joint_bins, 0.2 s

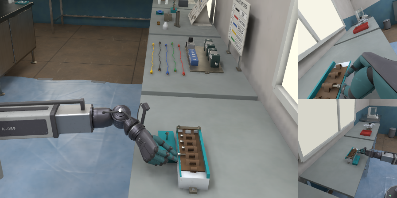R joints 57 93 98 -58 -50 142, 358 -699 940, 44 -79 -42, -88 -47 -4, 4, tips 12 31 121, 15 65 123, 7 36 86, -9 32 78, -19 32 70. Torso joints 479. Base. Camera -461 -1048 1583, 78 44 -44, 50 -86 4

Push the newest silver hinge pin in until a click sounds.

128 128 134 128 128 128 13 128 128 128 128 128 128 128 128 128 128 128 128 128 128 128 128 128 128 128
